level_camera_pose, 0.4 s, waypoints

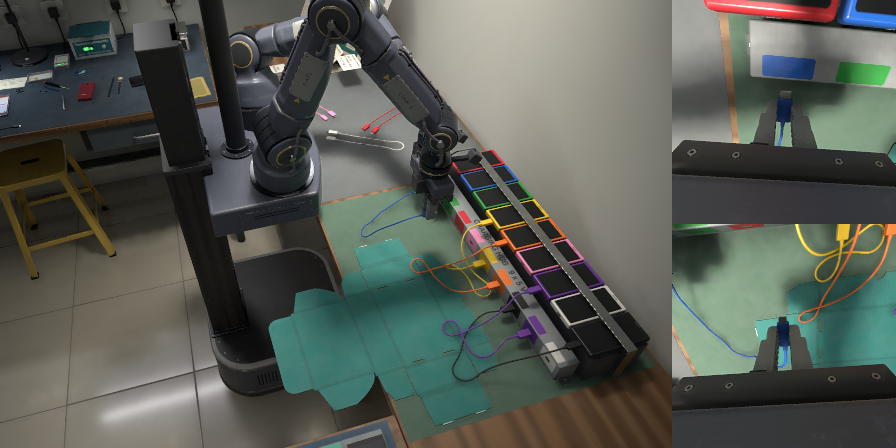R 199 851 882, 0 100 1, 28 1 -96, 12. L 225 950 1075, 1 100 1, 28 1 -96, 15. Base. Camera 998, -1 71 70, 100 2 0
R550713471500600501528501404012 L556738519501600501528501404015 B500500500

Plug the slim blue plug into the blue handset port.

R550713471500600501528501404000 L559741520501600501528501404000
